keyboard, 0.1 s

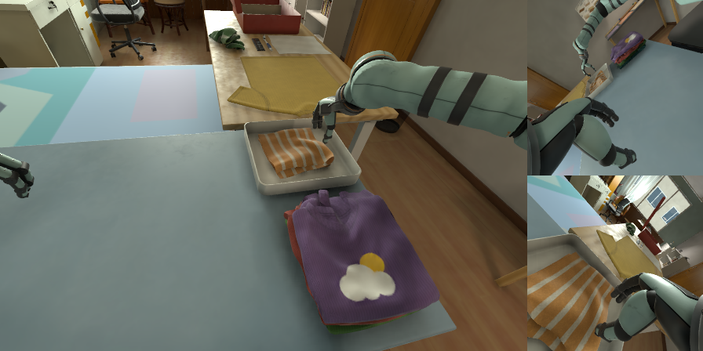R 167 341 481, 0 100 0, -20 0 98, 46, tips 13 10 104, 18 69 105, 4 69 105. L -354 279 201, 0 100 0, -90 0 -44, 50, tips 12 -8 104, 18 -71 105, 4 -70 106. Base. Head -12 28. Camera 1202, 5 73 69, 100 -7 0

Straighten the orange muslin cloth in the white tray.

R> d3 f5 s3
